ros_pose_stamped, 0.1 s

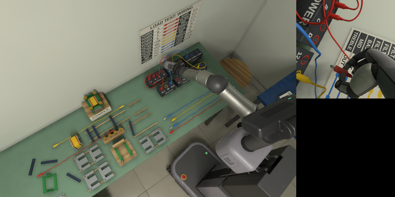R 691 -196 150, 53 -63 -57, 77 63 2, 2, tips 15 28 90, 16 46 91, 6 38 53, -9 36 47. Base. Camera 224 442 1329, 28 -28 -92, -68 -73 1
pose: {position: {x: 0.6905, y: -0.1957, z: 0.1504}, orientation: {x: 0.384, y: 0.800, z: -0.190, w: 0.420}}
gripper: {position: 0.0016}
thumb: {thumb_x: 0.0146, thumb_y: 0.0278, thumb_z: 0.0900}
index: {index_x: 0.0156, index_y: 0.0461, index_z: 0.0914}
middle: {middle_x: 0.0058, middle_y: 0.0380, middle_z: 0.0532}
ring: {ring_x: -0.0091, ring_y: 0.0361, ring_z: 0.0472}
base: {forward: 0.0000, left: 0.0000, turn_left: 0.000}

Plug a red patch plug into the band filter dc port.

pose: {position: {x: 0.6994, y: -0.2097, z: 0.1162}, orientation: {x: 0.367, y: 0.790, z: -0.206, w: 0.446}}
gripper: {position: 0.0000}
thumb: {thumb_x: 0.0157, thumb_y: 0.0362, thumb_z: 0.0865}
index: {index_x: 0.0173, index_y: 0.0381, index_z: 0.0870}
middle: {middle_x: 0.0058, middle_y: 0.0380, middle_z: 0.0531}
ring: {ring_x: -0.0091, ring_y: 0.0362, ring_z: 0.0472}
